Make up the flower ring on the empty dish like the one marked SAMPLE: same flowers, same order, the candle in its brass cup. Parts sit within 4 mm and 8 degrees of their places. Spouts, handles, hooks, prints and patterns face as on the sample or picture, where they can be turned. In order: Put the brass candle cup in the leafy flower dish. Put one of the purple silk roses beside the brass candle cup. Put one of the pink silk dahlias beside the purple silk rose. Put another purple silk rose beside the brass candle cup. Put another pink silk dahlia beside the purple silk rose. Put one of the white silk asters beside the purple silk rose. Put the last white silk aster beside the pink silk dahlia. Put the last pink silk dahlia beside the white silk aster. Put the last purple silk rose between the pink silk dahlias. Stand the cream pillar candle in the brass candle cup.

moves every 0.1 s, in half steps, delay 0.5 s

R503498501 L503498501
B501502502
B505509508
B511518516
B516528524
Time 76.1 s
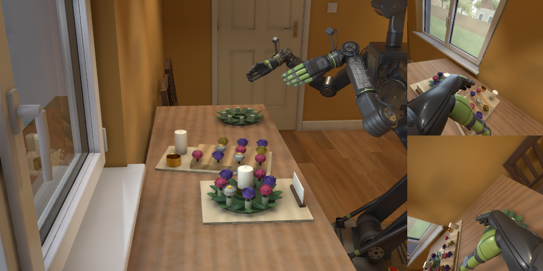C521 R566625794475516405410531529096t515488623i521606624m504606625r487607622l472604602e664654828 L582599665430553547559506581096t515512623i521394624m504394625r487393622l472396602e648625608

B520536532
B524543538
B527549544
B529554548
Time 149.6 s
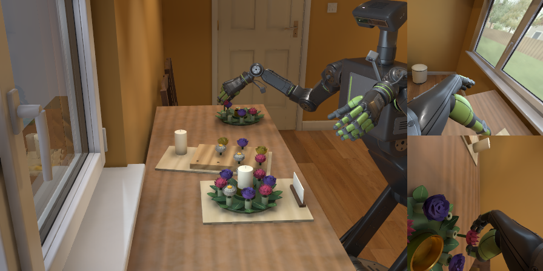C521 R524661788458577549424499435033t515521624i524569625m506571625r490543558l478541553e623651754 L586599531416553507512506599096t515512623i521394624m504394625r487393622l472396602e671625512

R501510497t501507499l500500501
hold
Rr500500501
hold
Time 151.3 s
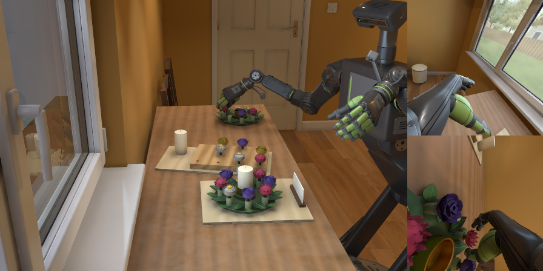C521 R523668788458577549424499435052t515513625i524580625m506580625r490540561l478540556e624653753 L586599531416553507512506599096t515512623i521394624m504394625r487393622l472396602e671625512

R502474499r500501502l501499502
R502464499
R501460490
R498458472502498499500
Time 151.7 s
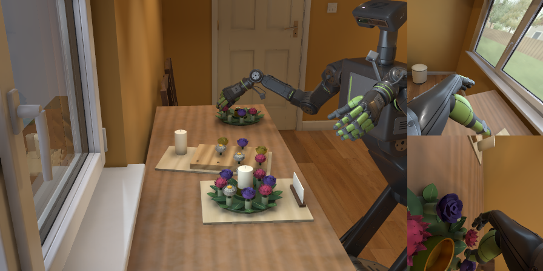C521 R523667788458577549424500435052t515513625i524580625m506581625r490539564l478540558e624653753 L586599531416553507512506599096t515512623i521394624m504394625r487393622l472396602e671625512

R498460449502494499500
R495470424500492500500
R496480407500490500500
R494486396500490500500
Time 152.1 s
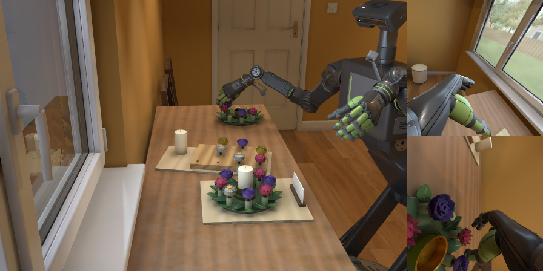C521 R524661787458577549424499435052t515513625i524580625m506581625r490540566l479539560e623651755 L586599531416553507512506599096t515512623i521394624m504394625r487393622l472396602e671625512

R494490389500490500500
R494494389500490500500
R494498389500488500500
R494498389497488499500
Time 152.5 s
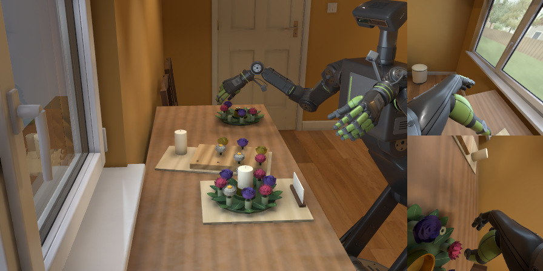C521 R523655773456576547427500431052t515513625i524580625m506581625r490540566l479539560e623651754 L586599531416553507512506599096t515512623i521394624m504394625r487393622l472396602e671625512

R495498391497488499500e477508487
R494498389500490500500e470508484
R494500389500490500500
R492498390500488500500
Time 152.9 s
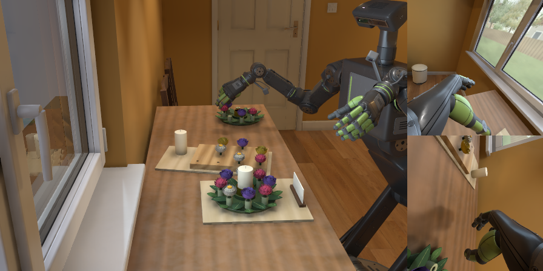C521 R521653749452576544433501426052t515513625i524580625m506581625r490540566l479539560e622653753 L586599531416553507512506599096t515512623i521394624m504394625r487393622l472396602e671625512

R493498392498488501500
R495498391498488501500
R495498391500488500500e446512461
R495498391500490500500
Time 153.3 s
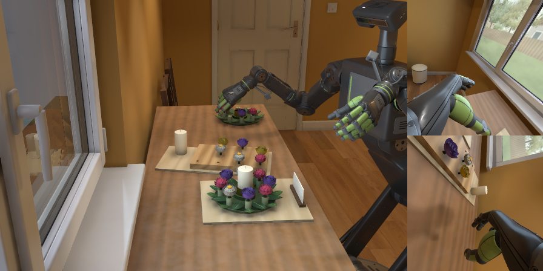C521 R519653725449576540438501421052t515513625i524580625m506581625r490540566l479539560e615654750 L586599531416553507512506599096t515512623i521394624m504394625r487393622l472396602e671625513

R494500389498490501500
R495500391498488501500
R494502396500488500500
R495502405500490500500
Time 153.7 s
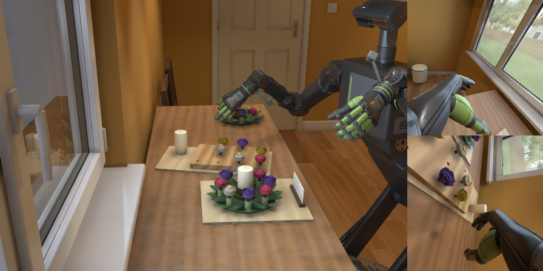C521 R518653701446576536445501416052t515513625i524580625m506581625r490540566l479539560e605655744 L586599531416553507512506599096t515512623i521394624m504394625r487393622l472396602e671625513

R497502416498492501500
R497504430498492501500
R498504446
R499508462500496500500e492510467
